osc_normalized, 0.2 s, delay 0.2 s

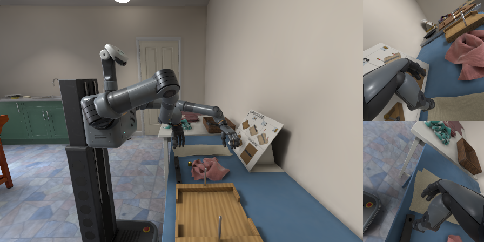R 361 159 74, 0 -27 -96, 18 95 -27, 64, tips 17 6 124, 27 87 125, 6 87 125, -16 87 121. L 692 176 73, 11 -26 -96, -45 85 -28, 64, tips 17 -6 124, 27 -87 125, 6 -87 125, -16 -87 121. Base. Camera 460 -875 502, -6 97 -25, 100 6 0

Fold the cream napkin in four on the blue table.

[0.074, 0.011, 0.002, 0.057, -0.021, -0.213, -0.33, 0.000, 0.000, 0.000, 0.000, 0.000, 0.000, 0.000, 0.000, 0.000, 0.000, 0.000, 0.000, -0.083, 0.048, 0.000, 0.034, 0.050, 0.166, -0.34, 0.000, 0.000, 0.000, 0.000, 0.000, 0.000, 0.000, 0.000, 0.000, 0.000, 0.000, 0.000, 0.000, 0.000, 0.000]
